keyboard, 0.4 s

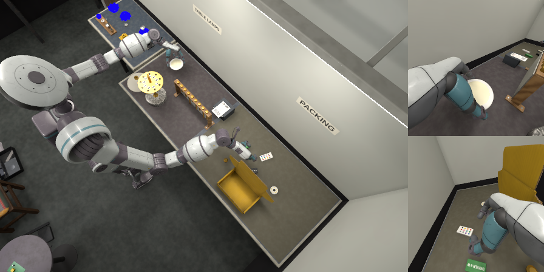R 277 1559 481, 59 75 29, 43 1 -90, 34, tips 23 21 139, 23 96 141, 9 54 93. L -242 1593 1184, 13 79 -60, -98 1 -19, 68, tips 22 3 154, 21 -115 155, 9 -56 79. Base. Camera 1711, -2 94 35, 100 2 0

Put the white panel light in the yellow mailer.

R> d36 f32 s21 k1 e6 j1 L> x15 thumb 2 0 0 index -1 -1 0
